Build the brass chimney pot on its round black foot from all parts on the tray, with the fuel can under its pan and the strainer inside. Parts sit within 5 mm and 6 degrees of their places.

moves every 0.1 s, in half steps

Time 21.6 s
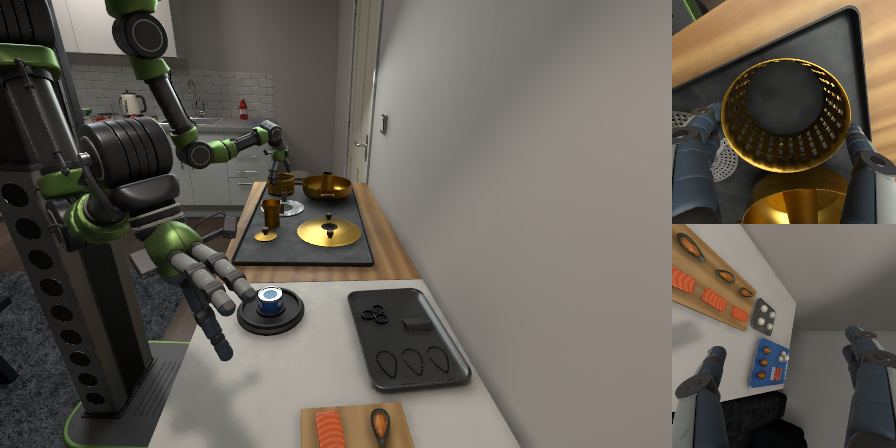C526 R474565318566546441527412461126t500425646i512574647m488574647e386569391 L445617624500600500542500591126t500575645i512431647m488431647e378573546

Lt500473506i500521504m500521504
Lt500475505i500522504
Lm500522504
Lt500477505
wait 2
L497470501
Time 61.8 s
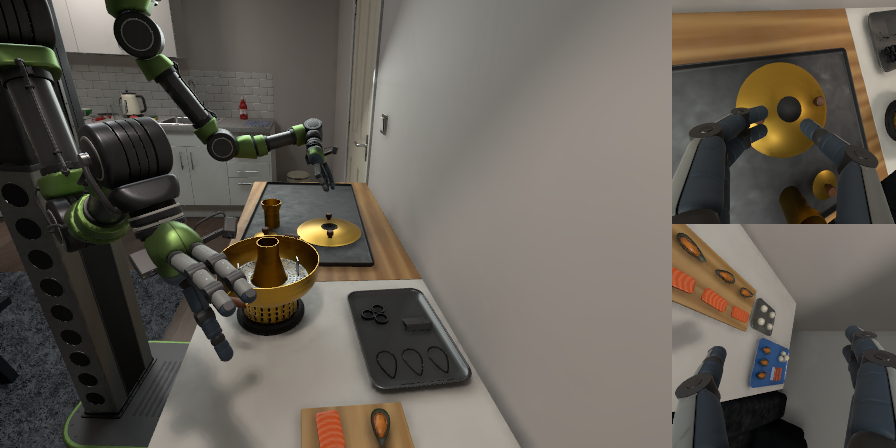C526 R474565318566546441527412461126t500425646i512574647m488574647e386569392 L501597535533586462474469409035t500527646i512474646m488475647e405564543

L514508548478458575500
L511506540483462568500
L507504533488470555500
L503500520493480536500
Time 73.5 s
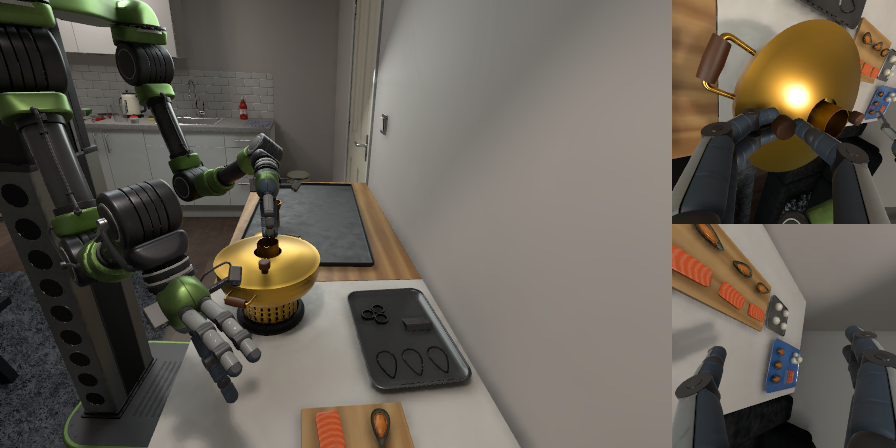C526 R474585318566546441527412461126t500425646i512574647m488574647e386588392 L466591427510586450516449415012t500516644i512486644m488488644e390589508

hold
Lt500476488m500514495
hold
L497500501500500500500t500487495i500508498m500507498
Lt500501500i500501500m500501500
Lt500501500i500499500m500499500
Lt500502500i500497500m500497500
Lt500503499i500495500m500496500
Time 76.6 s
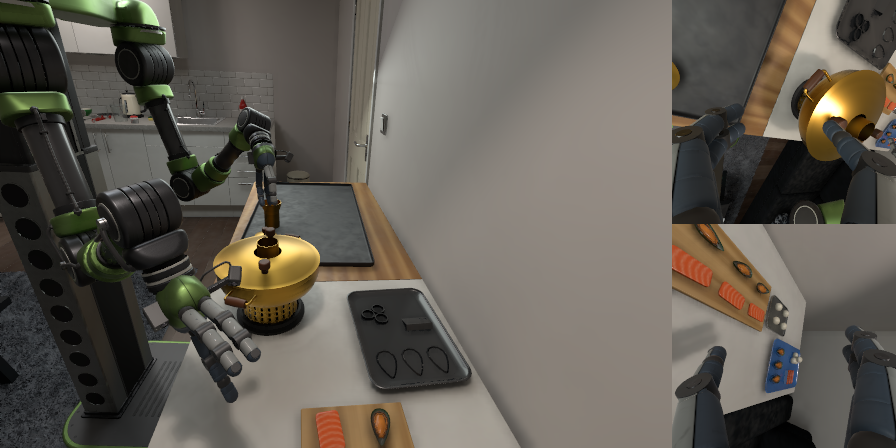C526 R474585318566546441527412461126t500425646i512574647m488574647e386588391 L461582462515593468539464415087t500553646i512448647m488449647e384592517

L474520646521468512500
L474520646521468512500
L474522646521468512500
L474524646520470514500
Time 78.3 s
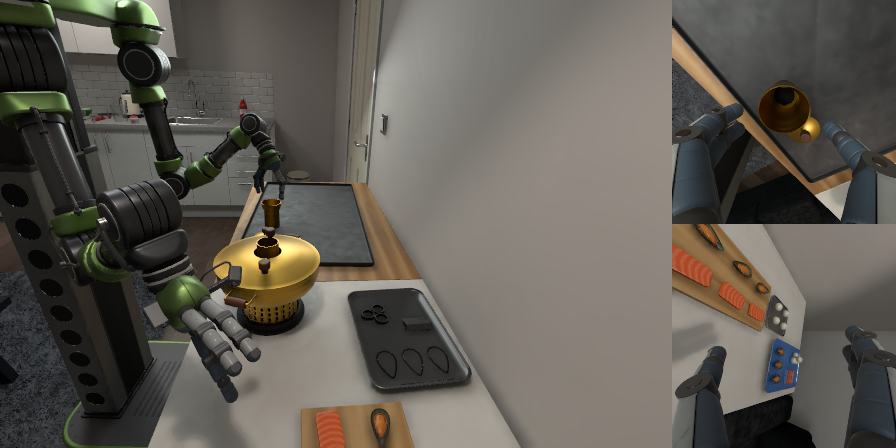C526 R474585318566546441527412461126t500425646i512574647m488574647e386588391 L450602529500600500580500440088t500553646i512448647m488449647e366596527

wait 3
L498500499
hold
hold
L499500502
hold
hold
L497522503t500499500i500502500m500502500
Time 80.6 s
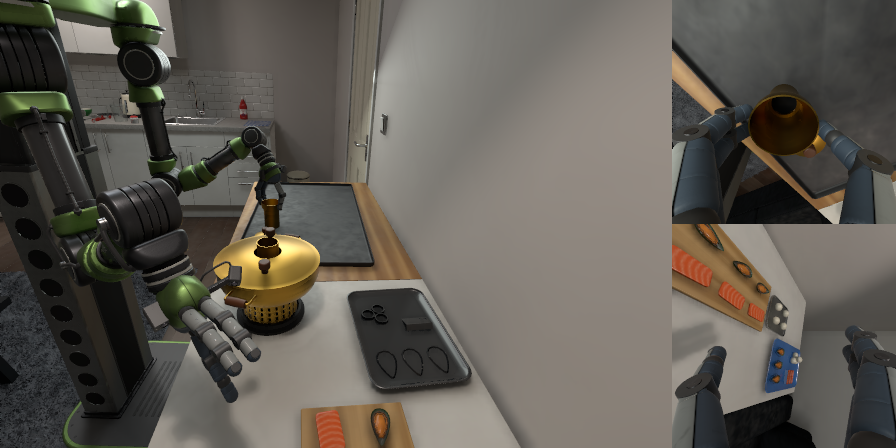C526 R474585318566546441527412461126t500425646i512574647m488574647e386588391 L450612529500600500580500440067t500542645i512459647m488458647e360596526

Lt500482497i500515498m500515498
Lm500516498
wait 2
L499472502
L501444496
L514422473500508500500
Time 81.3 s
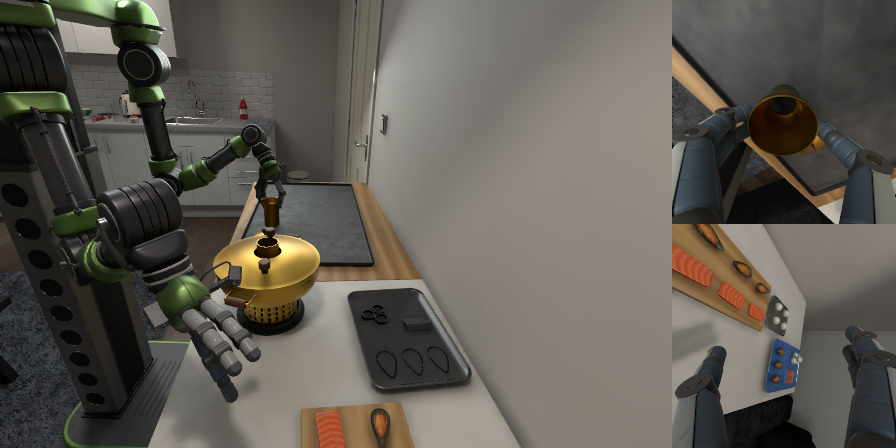C526 R474585318566546441527412461126t500425646i512574647m488574647e386588391 L450609529500600500580500440066t500541645i512459647m488458647e362596527

L525414445500514500500
L537418418500520500500
L543420401500524500500
L546424389498526499500
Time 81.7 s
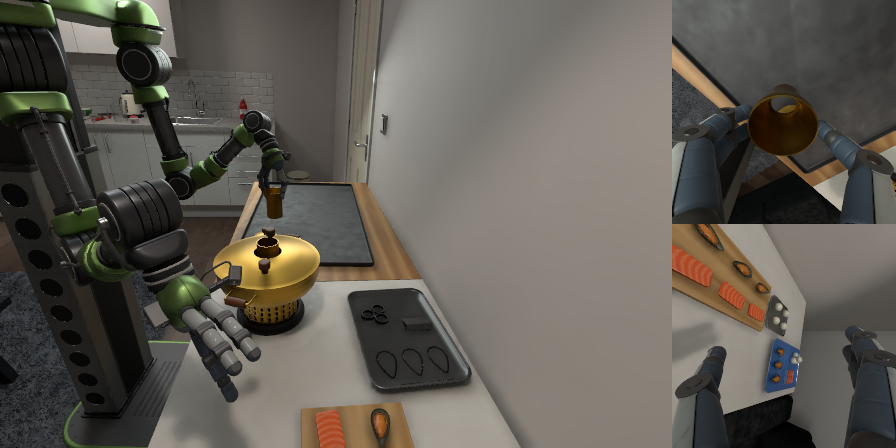C526 R474585318566546441527412461126t500425646i512574647m488574647e386588391 L455597518500600501574501433066t500541645i512459647m488458647e375595527

L543426384498526499500
L540428380498524499500
L536428379498522499500
L534430378498522499500
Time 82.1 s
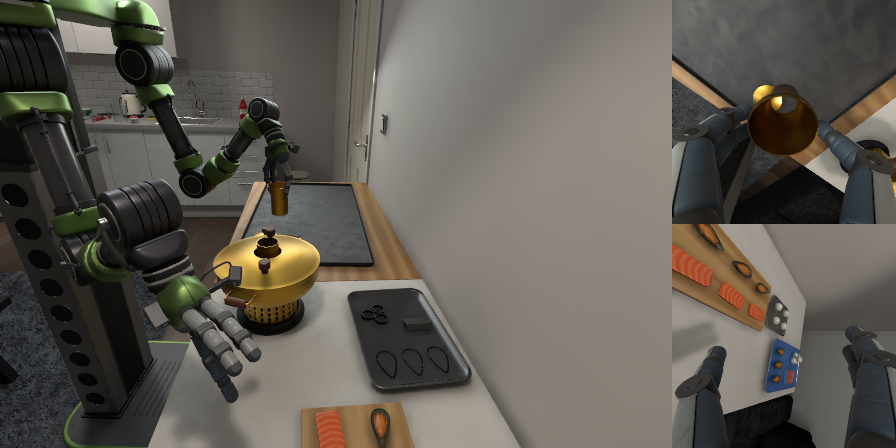C526 R474585318566546441527412461126t500425646i512574647m488574647e386588391 L462585499500600501564500423066t500541645i512459647m488458647e390591521

L531432375498522499500
L529432376500520500500
L525434375500520500500
L521434374498518499500
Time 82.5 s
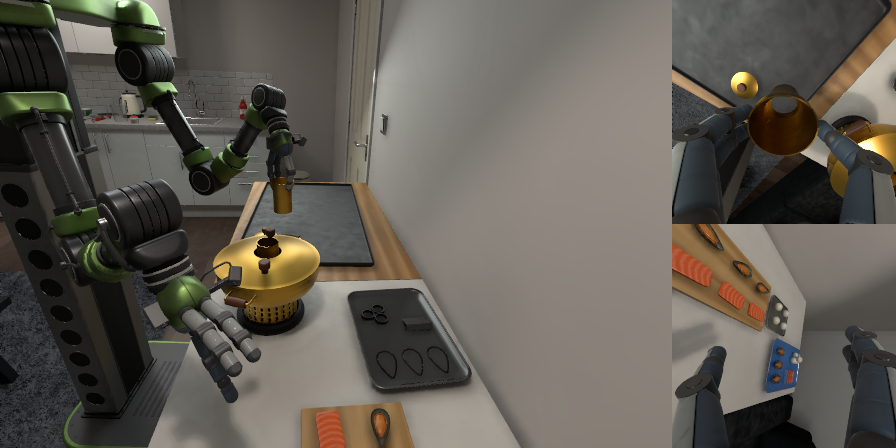C526 R474585318566546441527412461126t500425646i512574647m488574647e386588391 L467575479500600501555501416066t500541645i512459647m488458647e403584511

L518434372498518499500
L514436371498516499500
L509436371498516499500
L506440370498516499500
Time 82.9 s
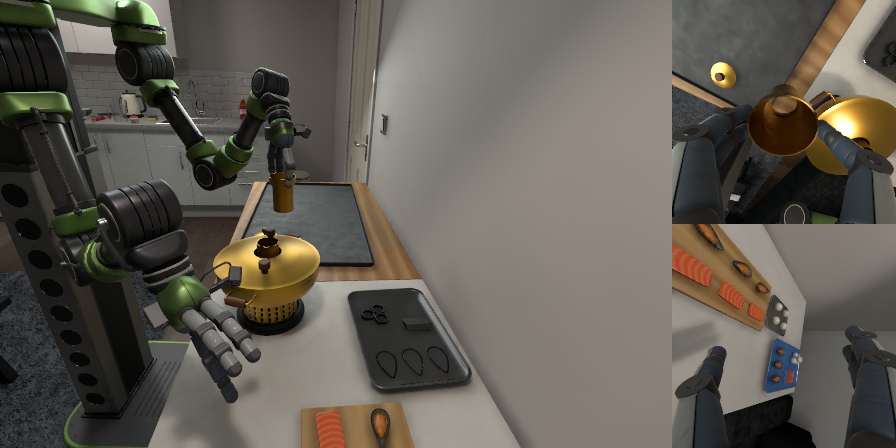C526 R474585318566546441527412461126t500425646i512574647m488574647e386588392 L470565458500600501547501411066t500541645i512459647m488458647e412575499

L504442369498516499500
L500446368498516499500
L497450364498516499500
L491458364498514499500
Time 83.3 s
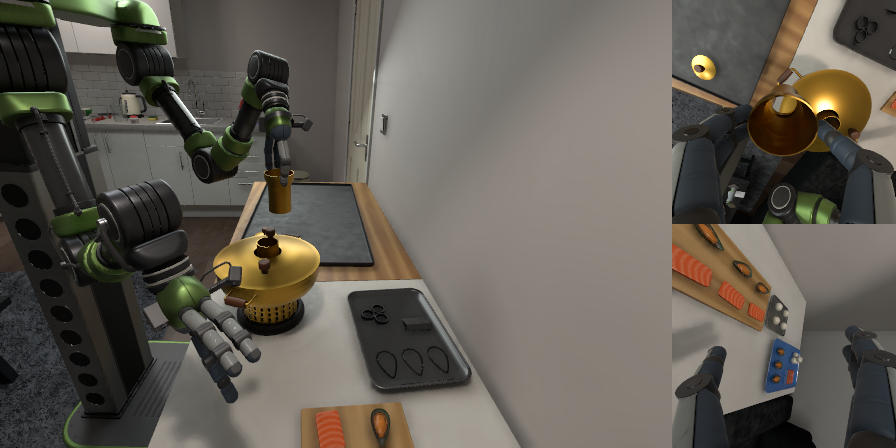C526 R474585318566546441527412461126t500425646i512574647m488574647e386588392 L471557436499600500538501408066t500541645i512459647m488458647e417565486

L487468363498514499500
L484488370499512497500
L484510383499512497500
L485534415
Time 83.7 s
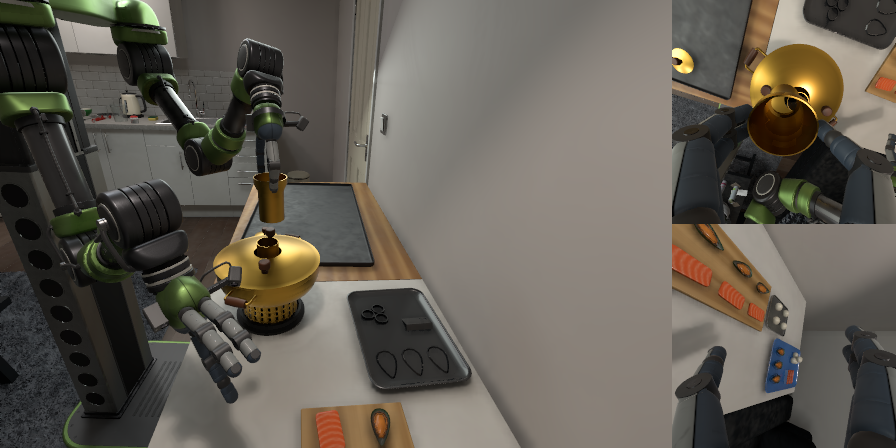C526 R474585318566546441527412461126t500425646i512574647m488574647e386588392 L470554415500600501532501405066t500541645i512459647m488458647e416556475

L489548449498506499500
L493540478
hold
hold
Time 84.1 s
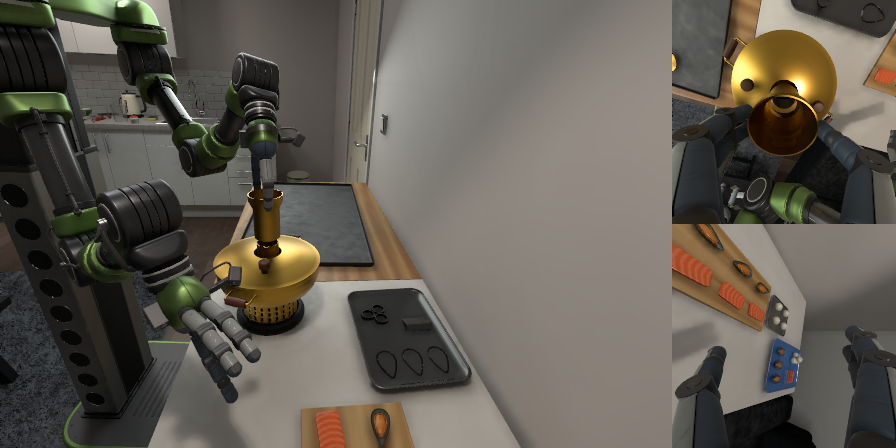C526 R474585318566546441527412461126t500425646i512574647m488574647e386588392 L468561408500600500529500404066t500541645i512459647m488458647e414557473

L497500501
hold
hold
L497514501
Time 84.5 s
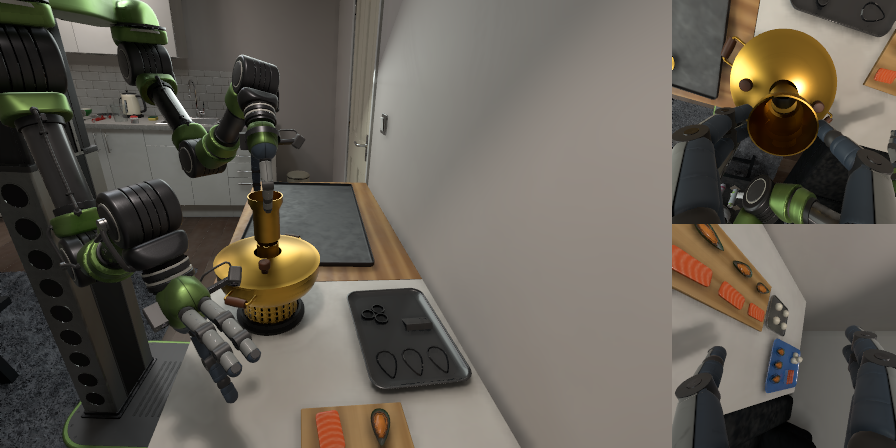C526 R474585318566546441527412461126t500425646i512574647m488574647e386588392 L468561408500600500529500404066t500541645i512459647m488458647e414557473

L497532501
L497542501502500501500
L497540503
L499528504
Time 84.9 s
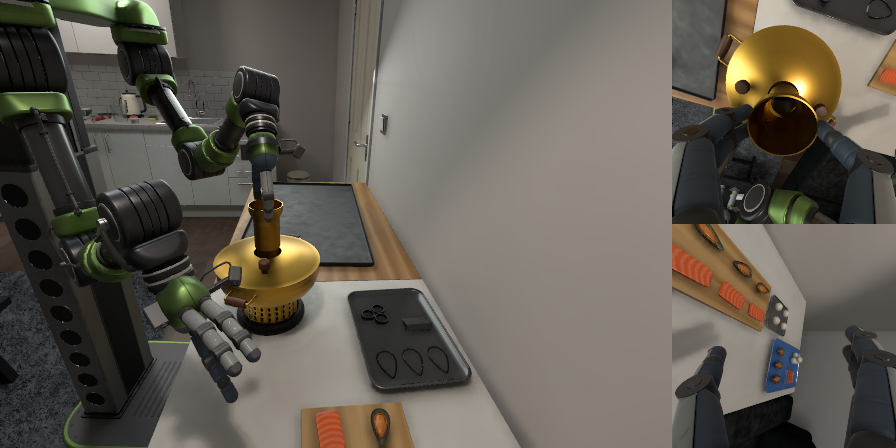C526 R474585318566546441527412461126t500425646i512574647m488574647e386588392 L468567408499600501529501404066t500541645i512459647m488458647e412560474

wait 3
L497500503t500487499i500511499m500512499
Lt500496500i500504500m500504500
Lt500501500i500499500m500499500
Lt500502500i500498500m500498500
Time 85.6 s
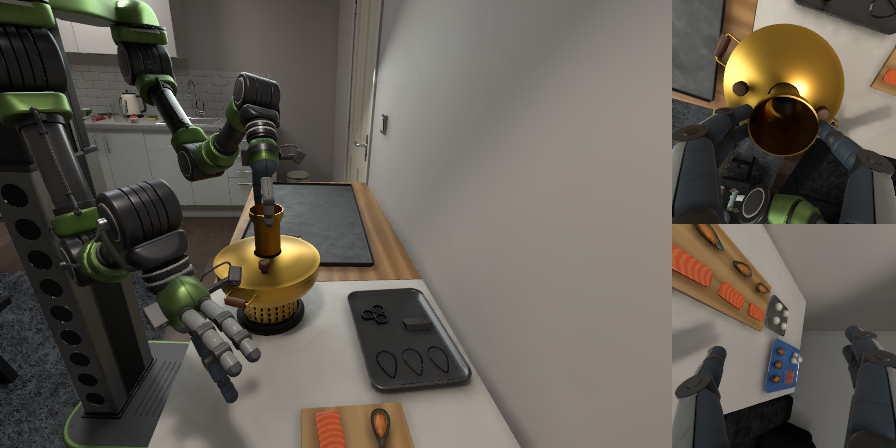C526 R474585318566546441527412461126t500425646i512574647m488574647e386588392 L468569408500600501529501404069t500543645i512458647m488457647e412561475

Lt500503500i500496500m500496500
Lt500503500i500496500m500496500
Lt500508500i500493500m500493500
Lt500506500m500495500
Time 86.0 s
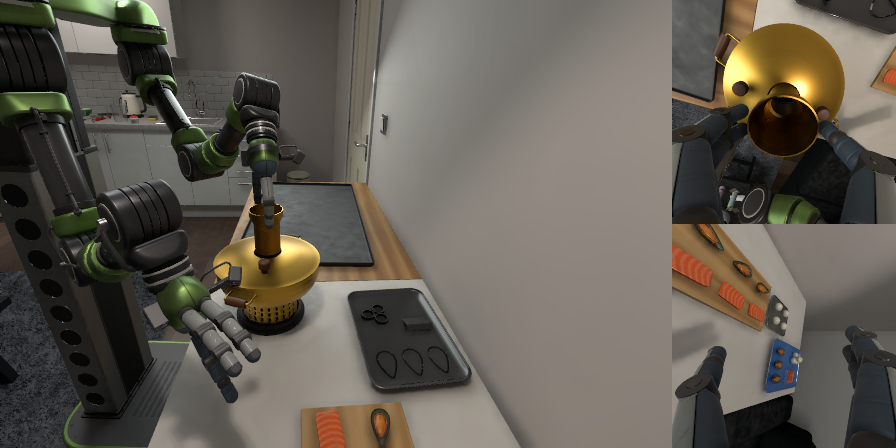C526 R474585318566546441527412461126t500425646i512574647m488574647e386588392 L468569408500600501529501404080t500549645i512452647m488452647e412561475

hold
hold
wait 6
L497468503
L496438505
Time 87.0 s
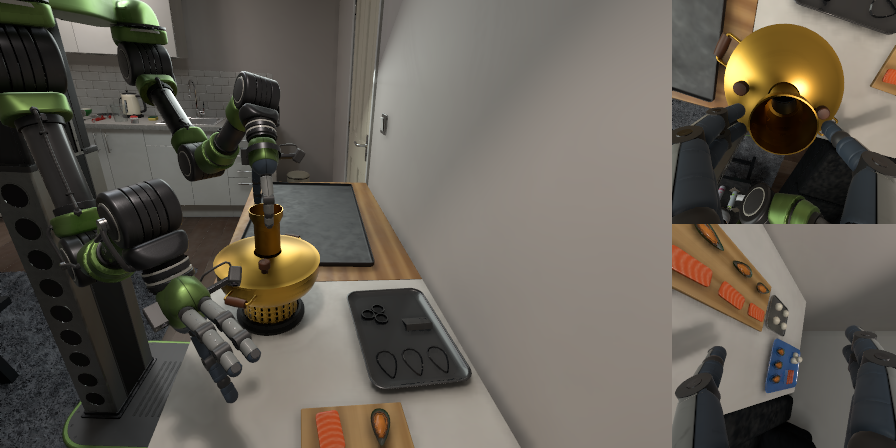C526 R474585318566546441527412461126t500425646i512574647m488574647e386588392 L468567408499600501529501404084t500551645i512450647m488450647e412560475

L495414513498500499500
L491412529t500496500i500504500m500504500
L485434565497500497500t500488500i500512500m500512500
L476462598495500496500t500488500i500512500m500512500
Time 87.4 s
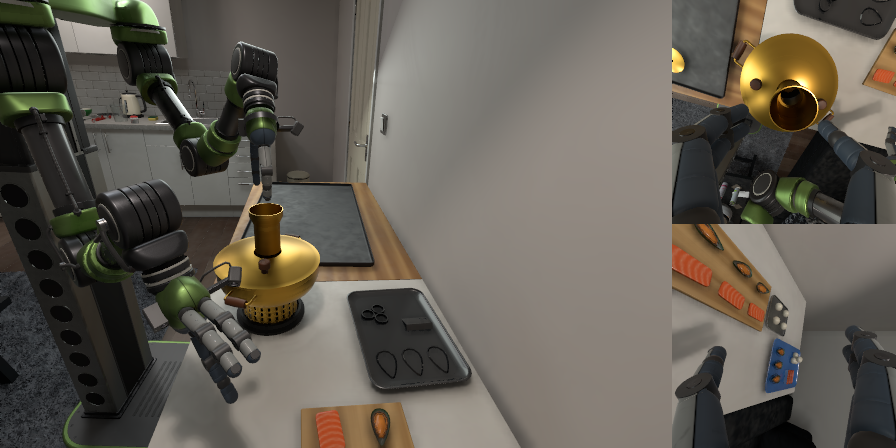C526 R474585318566546441527412461126t500425646i512574647m488574647e386588392 L467555413501600499529499404070t500544645i512457647m488457647e415557474

L470492626494500493500t500488500i500512500m500512500
L467512639493500491500t500488500i500512500m500512500
L465526645492500488500t500488500i500512500m500512500
L465536647490500486500t500496499i500503499m500503499
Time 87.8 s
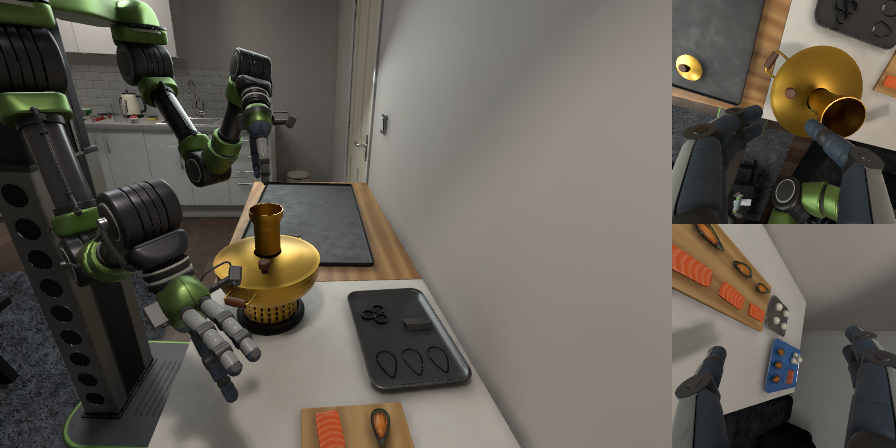C526 R474585318566546441527412461126t500425646i512574647m488574647e386588392 L463556435506600494529493405043t500530646i512470647m488470647e412568485

L465540647491500484500t500498500i500502500m500503500
L465544645491500484500t500496499i500503499m500503499
L464548642494500487500t500490498i500508499m500508499
L465552641498500489500t500499500i500501500m500501500
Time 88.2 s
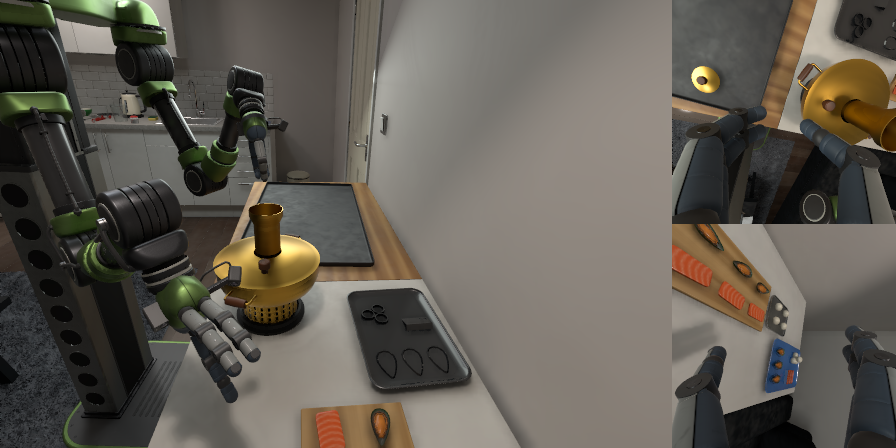C526 R474585318566546441527412461126t500425646i512574647m488574647e386588391 L458564457515598489528486405033t500524644i512474646m488475646e403581501

L466556639501500492500t500494499i500505499m500505499
L469562636502498494500t500503502i500499501m500498501
L469570629505498498500m500499501
L470578626507498503500t500504501
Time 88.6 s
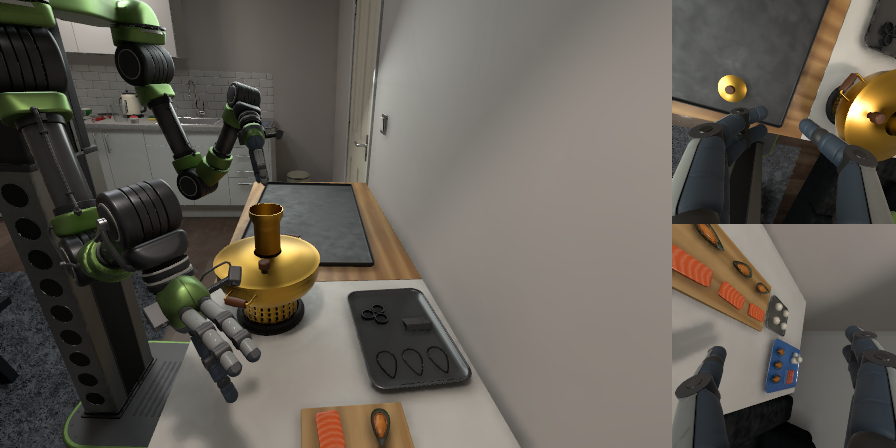C526 R474585318566546441527412461126t500425646i512574647m488574647e386588391 L453574479518598491528486405035t500526646i512474646m488474647e391590515

L473588618510500508500
L474598610510500512500
L479608597511500517500
L481618585510500519500
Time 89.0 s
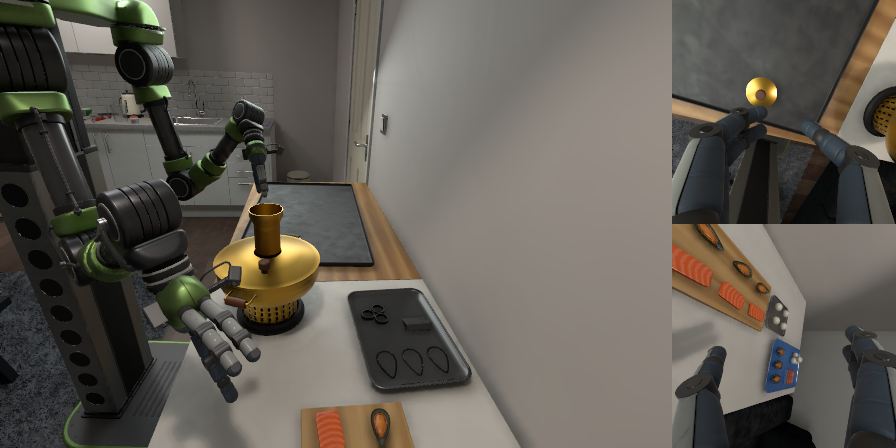C526 R474585318566546441527412461126t500425646i512574647m488574647e386588391 L450590496511599496529493405037t500528645i512474647m488474647e377594523

L486628567508500518500
L488632551506500517500
L490620533505500515500
L493598519505500510500
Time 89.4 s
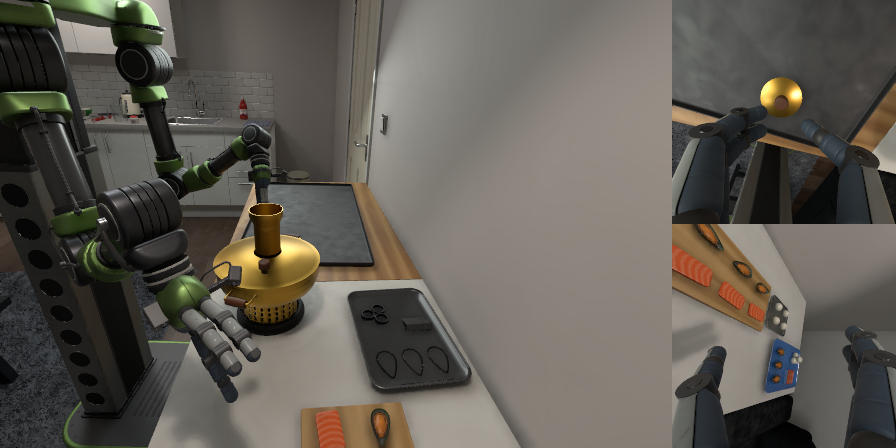C526 R474585318566546441527412461126t500425646i512574647m488574647e386588391 L448610504502600499529499404037t500528645i512474647m488474647e367596526

L497564509
hold
hold
hold
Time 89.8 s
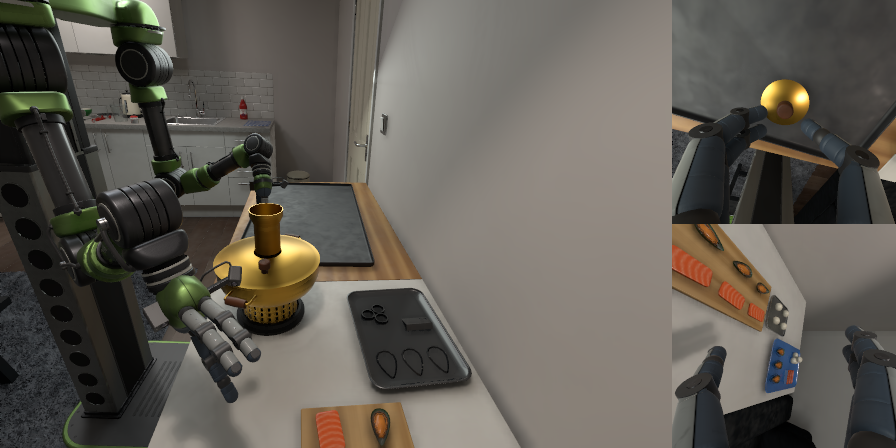C526 R474585318566546441527412461126t500425646i512574647m488574647e386588391 L448616504500600500529500404037t500528645i512474647m488474647e364596526

hold
hold
L498520499t500498500i500502500m500502500
L498540499t500494499i500505499m500505499
L498556499t500498500i500502500m500502500
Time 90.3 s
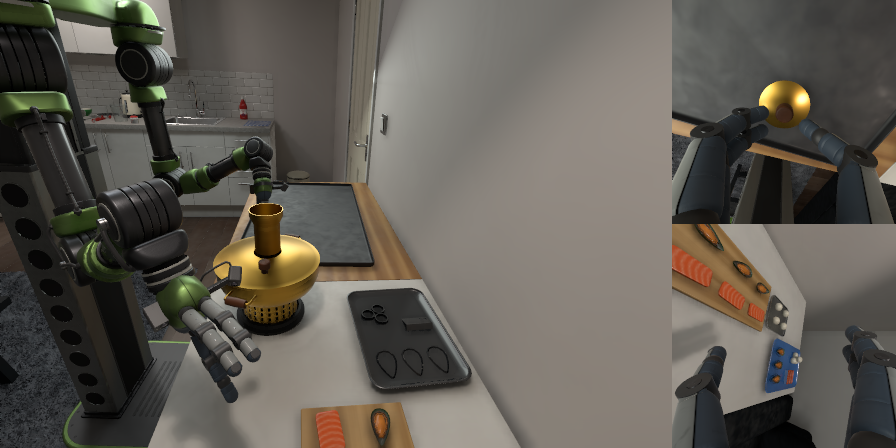C526 R474585318566546441527412461126t500425646i512574647m488574647e386588391 L448620504500600500529500404031t500524645i512476646m488476646e363596526

L498554499t500493498i500505499m500506499
L497540501t500501500i500499500m500499500
hold
Lt500503501
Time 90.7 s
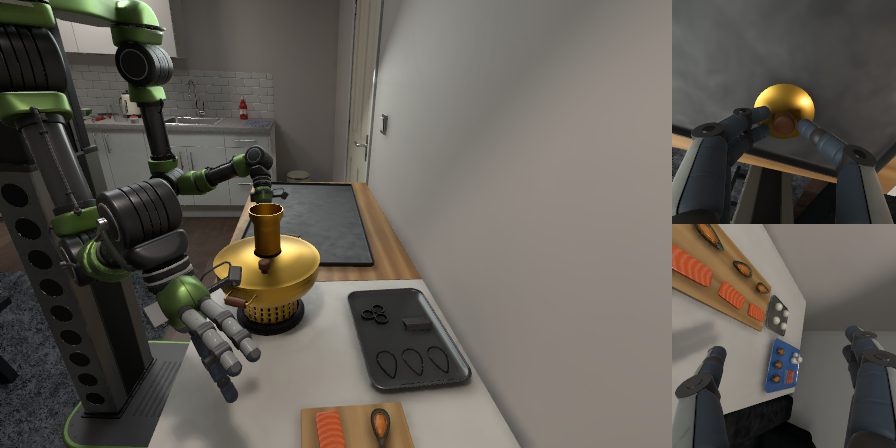C526 R474585318566546441527412461126t500425646i512574647m488574647e386588391 L448626504500600500529500404029t500523645i512477646m488477646e360596526

Lt500497501i500503501m500504501
Lt500489500i500511500m500511500
Lt500489500i500511500m500512500
Lt500497500i500502500m500502500
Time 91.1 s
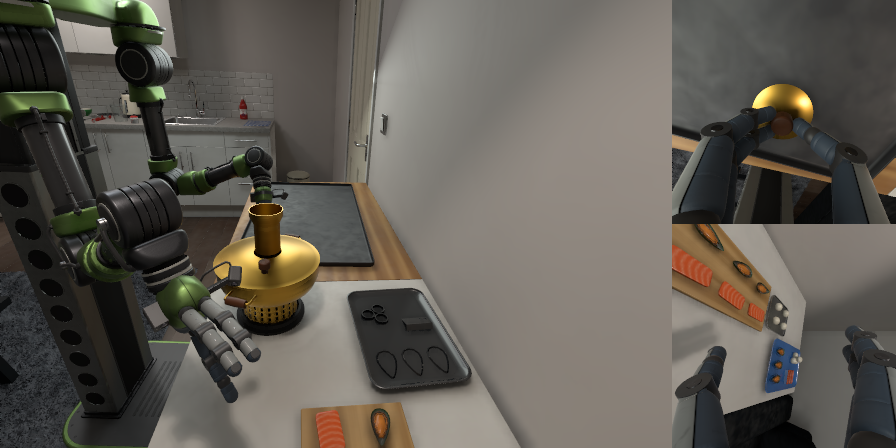C526 R474585318566546441527412461126t500425646i512574647m488574647e386588391 L448626504500600500529500404016t500517646i512483647m488484647e360596526

Lt500497498i500503498m500502498
Lt500492496i500506497m500506497
Lt500488494i500510496m500509496
Lt500489495m500508497
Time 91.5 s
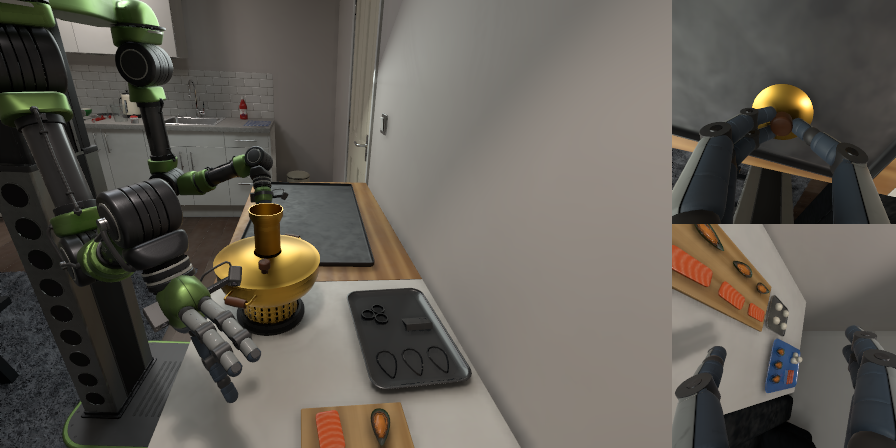C526 R474585318566546441527412461126t500425646i512574647m488574647e386588391 L448626504500600500529500404014t500515644i512483646m488485646e360596526

Lt500490496m500508497
Lt500494498i500507498m500505498
hold
hold
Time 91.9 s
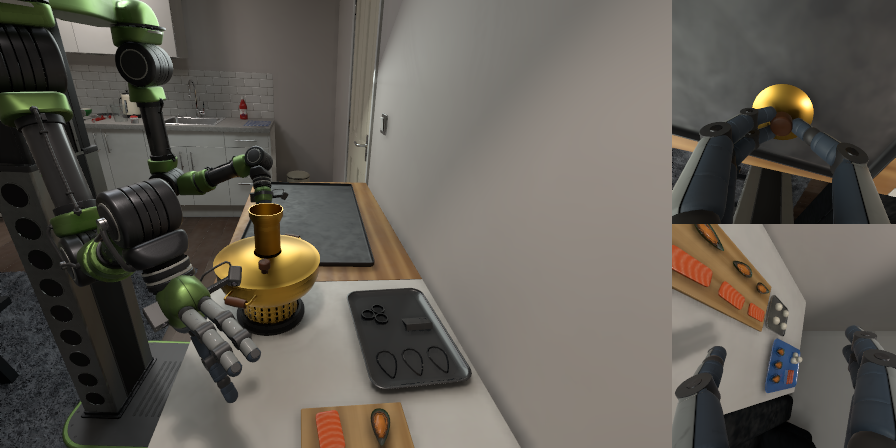C526 R474585318566546441527412461126t500425646i512574647m488574647e386588391 L448626504500600500529500404015t500516644i512483646m488485646e360596526

L498472499m500505499
L500444496
L505416474
L511402448
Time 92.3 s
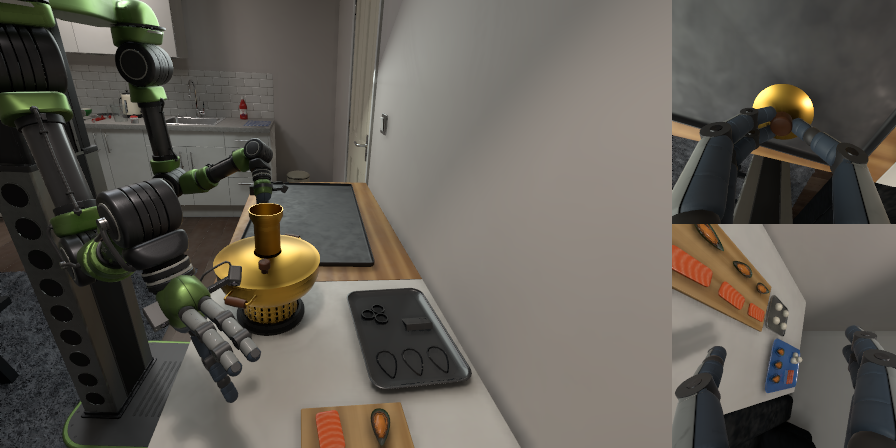C526 R474585318566546441527412461126t500425646i512574647m488574647e386588391 L448618502500600500529500404015t500516644i512483646m488485646e363596526

L515396425t500492498i500508498m500507498
L518396411t500491497i500509497m500508497
L519398403t500490497i500510497
L519400398t500490496m500508497
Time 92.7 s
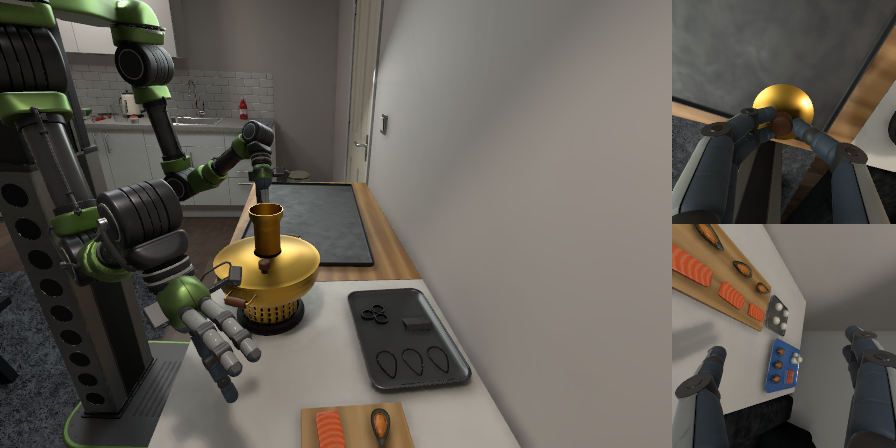C526 R474585318566546441527412461126t500425646i512574647m488574647e386588391 L452601488500600501529501404014t500516645i512484646m488485646e375595522

L519402396t500489496
L520404394i500510496
L520406394
L520406394
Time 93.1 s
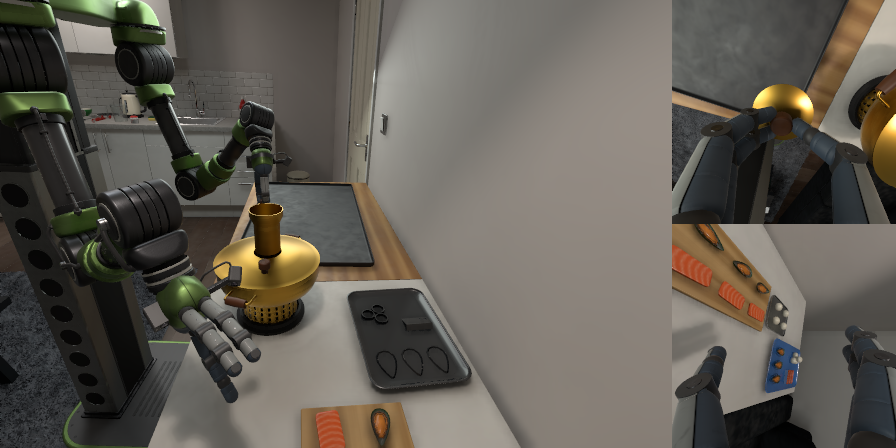C526 R474585318566546441527412461126t500425646i512574647m488574647e386588391 L455586471500600501529501404014t500515645i512484646m488485646e390590514

L521408392
L521406392
L521408392
L519408392
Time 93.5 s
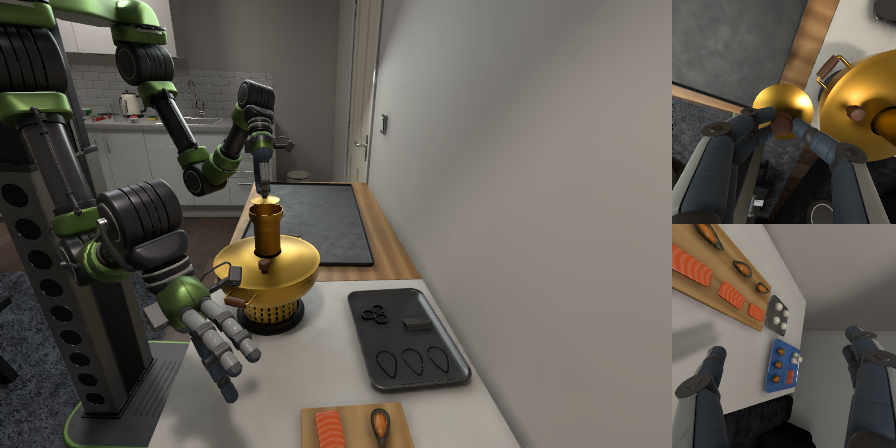C526 R474585318566546441527412461126t500425646i512574647m488574647e386588391 L459572453500600501529501404014t500515645i512484646m488485646e403581501

L520410390
L520412390
L523414387
L521418386
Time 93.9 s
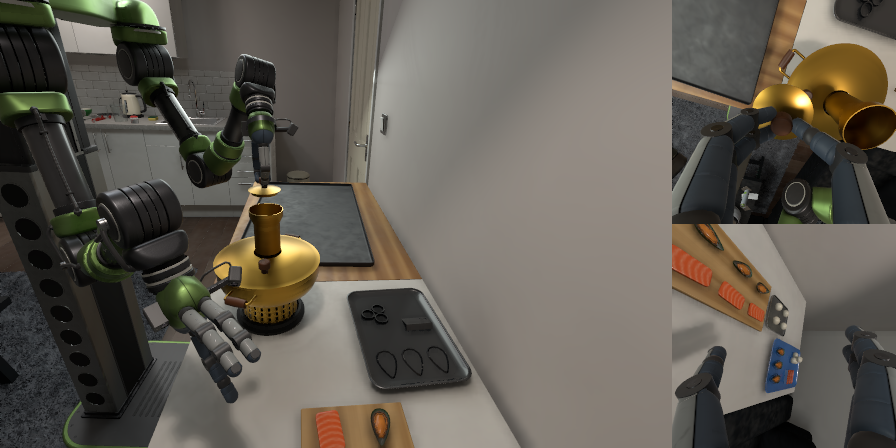C526 R474585318566546441527412461126t500425646i512574647m488574647e386588392 L463558435500600501529501404014t500515645i512484646m488485646e412569487

L522424382
L523434381
L521458386
L519484398
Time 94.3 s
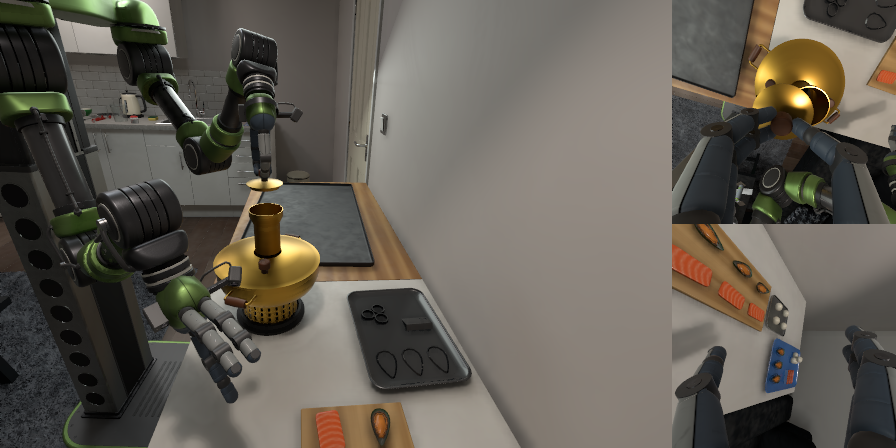C526 R474585318566546441527412461126t500425646i512574647m488574647e386588392 L467549416499600501529501404014t500515645i512484646m488485646e417556474

L512516428
L507538458
L503536482
L500524496
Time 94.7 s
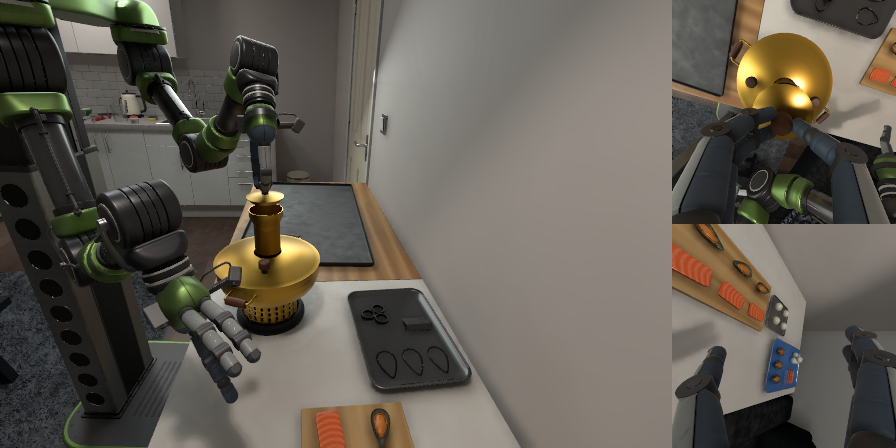C526 R474585318566546441527412461126t500425646i512574647m488574647e386588392 L468554408500600501529501404014t500515645i512484646m488485646e416553471

hold
hold
hold
hold
L499508502
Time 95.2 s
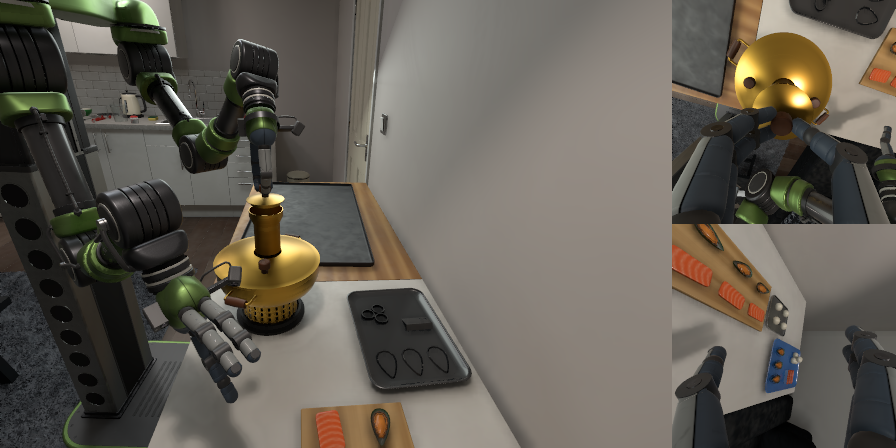C526 R474585318566546441527412461126t500425646i512574647m488574647e386588392 L468555408500600500529500404014t500515645i512484646m488485646e415554471

L499518502502500501500
L497528501
L497530501
L497522501
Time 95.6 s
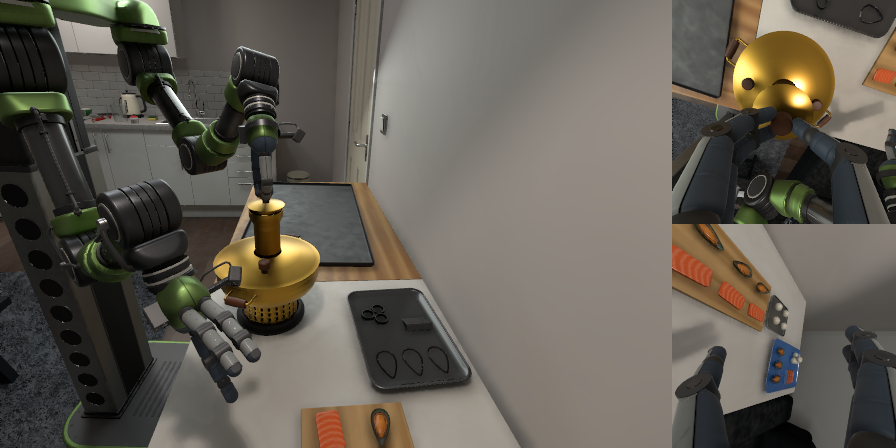C526 R474585318566546441527412461126t500425646i512574647m488574647e386588392 L469559408500600501529501404014t500515645i512484646m488485646e414555472

L497510503501500498500
hold
hold
hold
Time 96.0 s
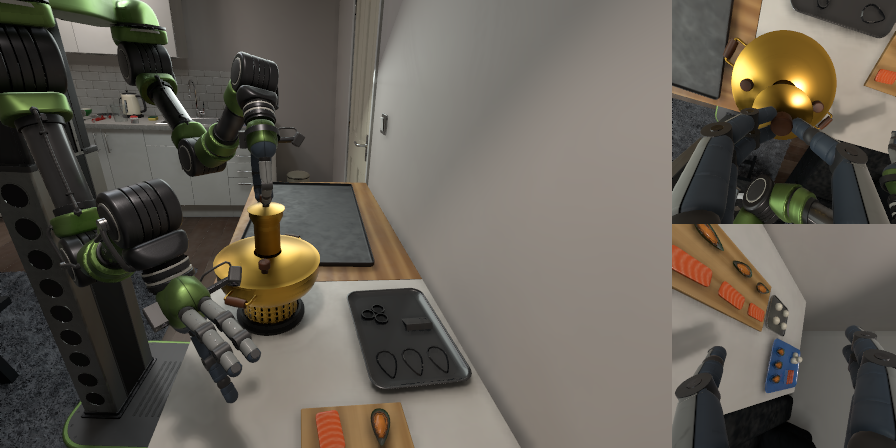C526 R474585318566546441527412461126t500425646i512574647m488574647e386588392 L468560408500600502529502404014t500515645i512484646m488485646e414556472

Lt500492497i500508497m500506498
Lt500497499i500503499m500502499
Lt500501500i500499500m500499500
Lt500502500i500498500m500498500
Lt500503500i500497500m500497500
Lt500504500i500496500m500496500
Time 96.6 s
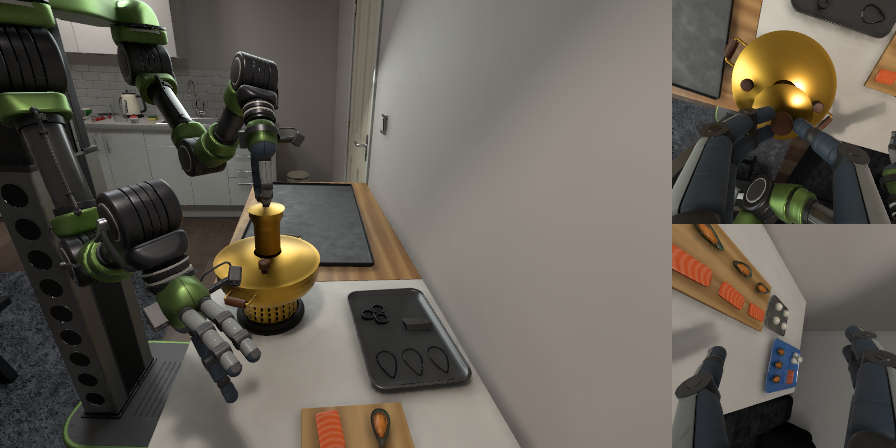C526 R474585318566546441527412461126t500425646i512574647m488574647e386588392 L468560408500600502529502404019t500518645i512481646m488483646e414556472

L499500502t500508500i500492500m500491500
Li500494500
Lt500505500
L497498503
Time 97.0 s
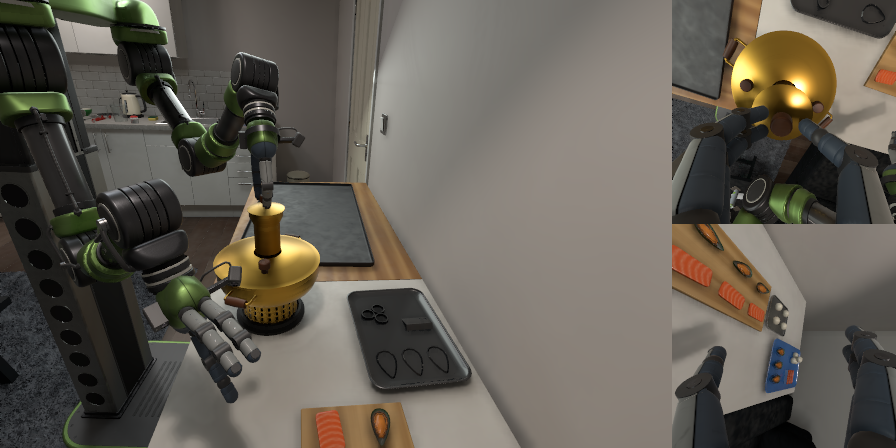C526 R474585318566546441527412461126t500425646i512574647m488574647e386588392 L469560408500600502529502404032t500525645i512475646m488476646e414556472

L497498503
Lt500501500
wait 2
L497470503
L498440506
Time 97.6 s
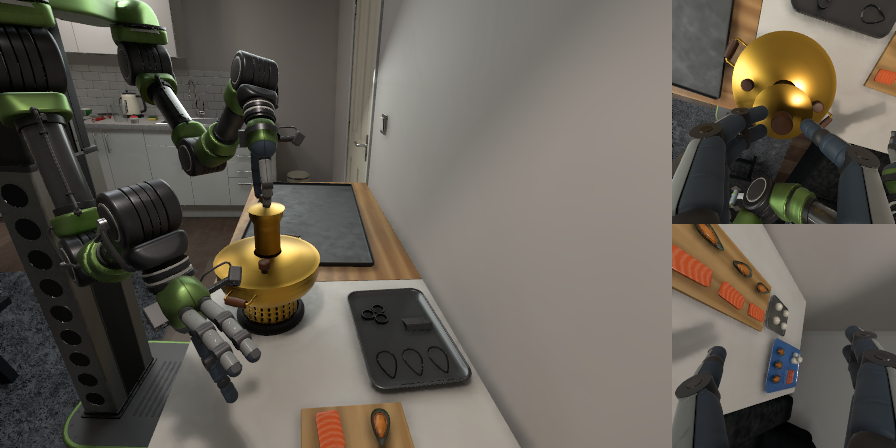C526 R474585318566546441527412461126t500425646i512574647m488574647e386588392 L468558408500600502529502404035t500527645i512474646m488474646e414556472

L503414520500496500500
L510408542500492500500
L521422576498486499500
L531440607497480497500
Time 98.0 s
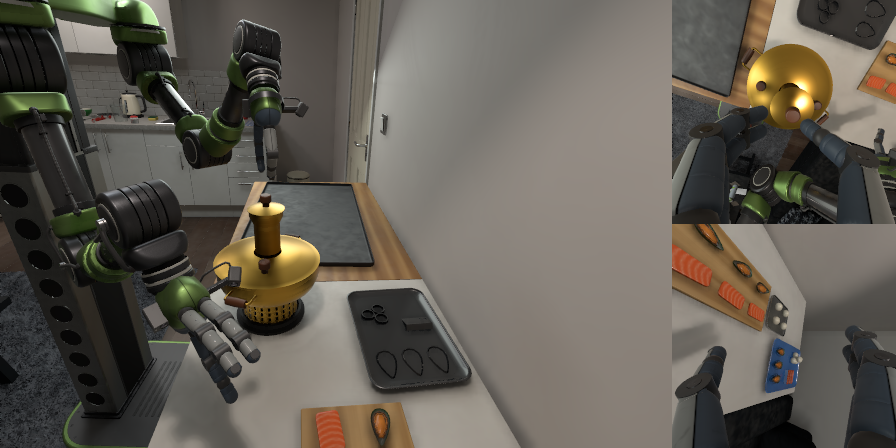C526 R474585318566546441527412461126t500425646i512574647m488574647e386588392 L471545415501600501534501406035t500527645i512474646m488474646e418550471

L537460631494476493500
L540476641491476490500
L538492644490474488500
L537502642492474488500
